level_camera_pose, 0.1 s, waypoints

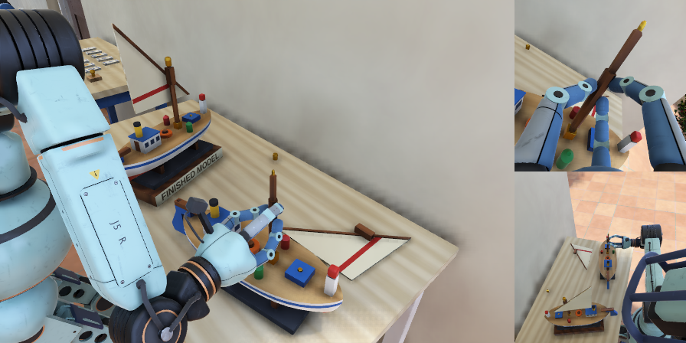R 17 399 449, 62 -1 79, 79 1 -62, 18, tips 0 -13 149, 15 12 147, -15 12 147. Base. Camera 614, -1 57 82, 100 1 0
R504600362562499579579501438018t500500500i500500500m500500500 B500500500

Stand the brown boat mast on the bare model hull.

R504602362562499579579501438004t500522488i496486495m504487496
